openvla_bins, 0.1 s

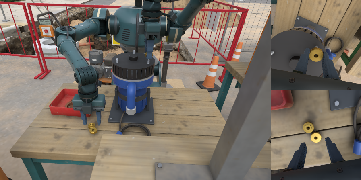R -174 127 691, -4 84 53, 100 3 3, 44. L 51 -141 665, -3 84 54, 12 54 -84, 29. Base. Camera 1260, 3 -85 -53

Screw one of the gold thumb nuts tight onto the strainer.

128 128 128 128 128 128 103 129 129 129 128 128 128 0 128 128 128
